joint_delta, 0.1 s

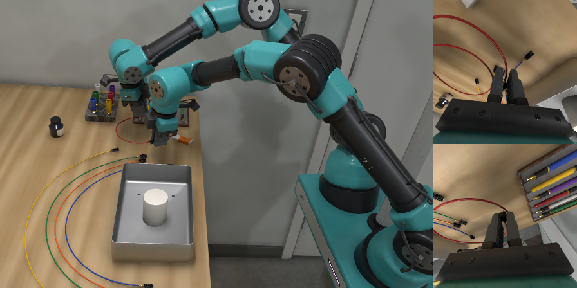R joints 2 41 84 -25 72 -148, 653 -363 85, -24 -7 -97, -33 -93 15, 11. L joints -43 57 81 -15 49 71, 601 -223 80, 7 -14 -99, -31 94 -16, 11. Camera 669 817 807, -18 -80 -57, -98 14 11

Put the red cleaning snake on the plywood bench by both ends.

R511505493472494427497 L482518481494499571496
